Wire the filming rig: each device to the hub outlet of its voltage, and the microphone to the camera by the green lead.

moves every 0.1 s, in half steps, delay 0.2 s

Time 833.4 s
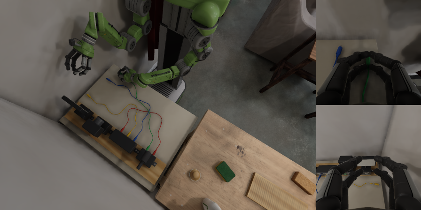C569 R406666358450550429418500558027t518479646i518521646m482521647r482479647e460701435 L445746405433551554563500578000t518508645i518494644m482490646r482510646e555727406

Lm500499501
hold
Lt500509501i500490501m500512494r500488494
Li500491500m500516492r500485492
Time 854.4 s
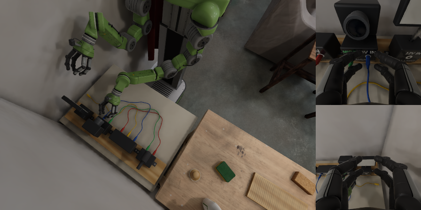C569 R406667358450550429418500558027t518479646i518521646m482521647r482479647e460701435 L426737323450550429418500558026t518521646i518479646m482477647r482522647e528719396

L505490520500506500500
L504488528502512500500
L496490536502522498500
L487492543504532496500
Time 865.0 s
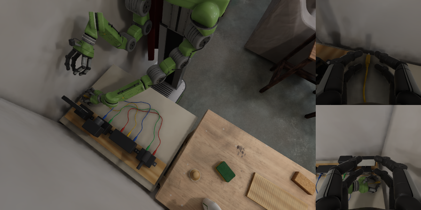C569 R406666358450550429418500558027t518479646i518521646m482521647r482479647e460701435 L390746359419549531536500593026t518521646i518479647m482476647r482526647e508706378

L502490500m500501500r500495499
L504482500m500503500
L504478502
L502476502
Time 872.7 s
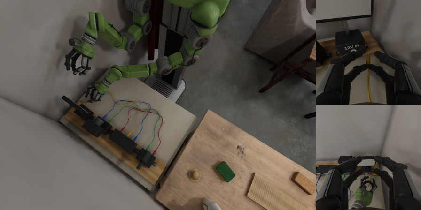C569 R406666358450550429418500558027t518479646i518521646m482521647r482479647e460701435 L400738351430549449441500581026t518521647i518479647m482491644r482509644e520713399

L513494483500466500500
L509496485500478500500
L503498490500488500500
L502498494
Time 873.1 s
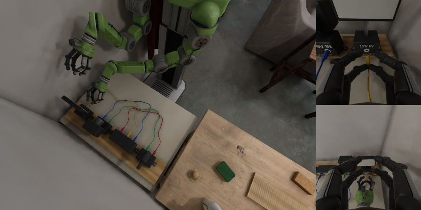C569 R406667358450550429418500558027t518479646i518521646m482521647r482479647e460701435 L404736346447549431420499560026t518521647i518479647m482491644r482509644e514711402

L502498496
hold
L502498500
hold
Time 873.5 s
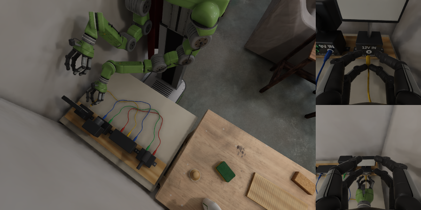C569 R406666358450550429418500558027t518479646i518521646m482521647r482479647e460701435 L404737345450549429418499558026t518521647i518479647m482491644r482509644e512710401

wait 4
L500498498500498498500
L498498496502498498500
L496498498
L496498496502498498500
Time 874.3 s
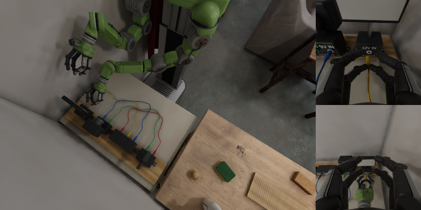C569 R406666358450550429418500558027t518479646i518521646m482521647r482479647e460701435 L404737344451550429418500557026t518521647i518479647m482491644r482509644e511710401

L498498494
L495498490502500500500
L495500490
L495498488
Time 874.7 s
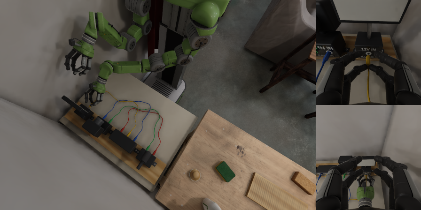C569 R406667358450550429418500558027t518479646i518521646m482521647r482479647e460701435 L402737343452551429417501556026t518521647i518479647m482491644r482509644e509708401

L495496486
L493496484
L491500483
L491498481
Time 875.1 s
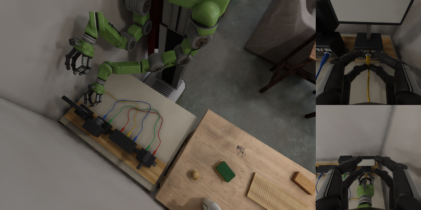C569 R406666358450550429418500558027t518479646i518521646m482521647r482479647e460701435 L401737342452552429418500557026t518521647i518479647m482491644r482509644e507707400

hold
hold
L500496494
L502496498
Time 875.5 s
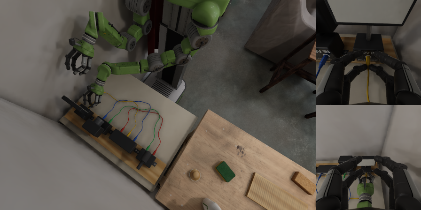C569 R406666358450550429418500558027t518479646i518521646m482521647r482479647e460701435 L400737341452552430418500557026t518521647i518479647m482491644r482509643e506706399

L504498502
L506498506
hold
hold
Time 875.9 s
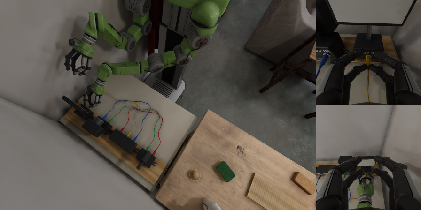C569 R406667358450550429418500558027t518479646i518521646m482521647r482479647e460701435 L400737341452552429417500557026t518521647i518479647m482491644r482509644e507706399

Le502514502
hold
Lt500503500i500497500m500482503r500517503
Lt500507500i500493500m500475503r500525503
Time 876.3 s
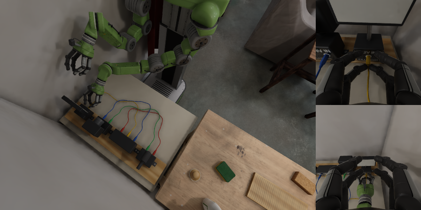C569 R406666358450550429418500558027t518479646i518521646m482521647r482479647e460701435 L401737341452551429418500557026t518521647i518479647m482491644r482509644e507707399

Lm500472502r500528503
L504496502m500488501r500512501
Lm500500499r500500499
Lm500505500r500495500
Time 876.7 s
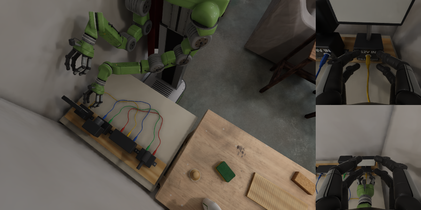C569 R406666358450550429418500558027t518479646i518521646m482521647r482479647e460701435 L401737341452551429418500557038t518527647i518473647m482468647r482532647e507708399

Lr500496500
L504498502
L506496504m500501500
L509492507
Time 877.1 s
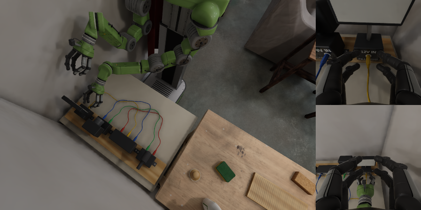C569 R406667358450550429418500558027t518479646i518521646m482521647r482479647e460701435 L401737341452551429418500557040t518528647i518472647m482471647r482529647e507708400

L515480513500502500500
L521464517
L531448516502506500500
L541430513502510498500
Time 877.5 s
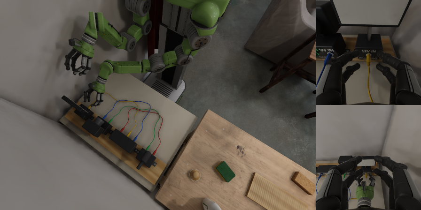C569 R406667358450550429418500558027t518479646i518521646m482521647r482479647e460701435 L403734344451552430418500557040t518528647i518472647m482472647r482528647e509708400

L553422510504512498500
L559422508504516498500
L555432506504516496500
L546448505504512496500
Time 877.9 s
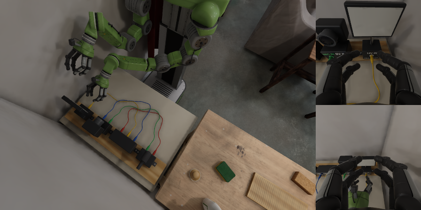C569 R406666358450550429418500557027t518479646i518521646m482521647r482479647e460701435 L412719347446553435423500564040t518528647i518472647m482472647r482528647e517709401

L534468504502508498500
L518484501502504498500
L508492499502502498500
Le496510498
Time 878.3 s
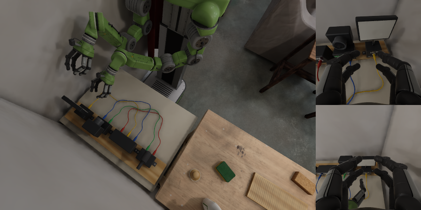C569 R406666358450550429418500558027t518479646i518521646m482521647r482479647e460701435 L421710348441555441429500570040t518528647i518472647m482472647r482528647e525709401

hold
hold
hold
hold
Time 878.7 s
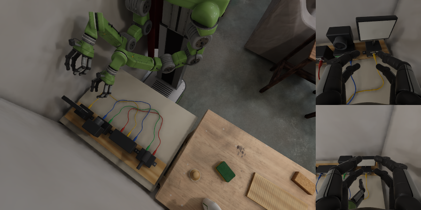C569 R406667358450550429418500558027t518479646i518521646m482521647r482479647e460701435 L421709348441556442429500571040t518528647i518472647m482472647r482528647e524709400

hold
hold
hold
hold
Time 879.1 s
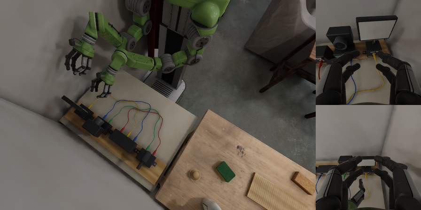C569 R406666358450550429418500558027t518479646i518521646m482521647r482479647e460701435 L421709348441556442429500571040t518528647i518472647m482472647r482528647e524709400

hold
hold
hold
hold
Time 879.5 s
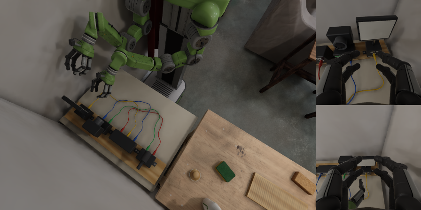C569 R406666358450550429418500558027t518479646i518521646m482521647r482479647e460701435 L421709348442556442429500571040t518528647i518472647m482472647r482528647e524709400

done
